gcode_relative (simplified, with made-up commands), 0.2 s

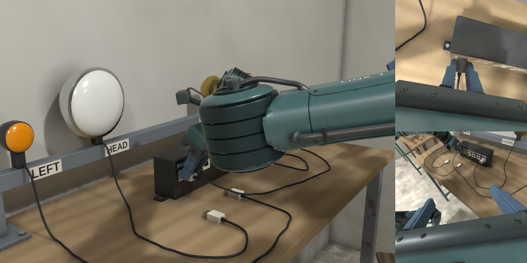R 299 -287 244, 53 69 -50, 80 -60 2, 110. L 603 107 61, 53 1 -85, 1 -100 0, 19. Camera 84 744 361, 60 -76 -26, -79 -61 -1

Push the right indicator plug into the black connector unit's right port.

T1 G91 G1 X0.1 Y-0.1 Z0.0
T2 G91 G1 X1.0 Y0.1 Z-0.2 A0.0 B0.0 C0.0 S34.0
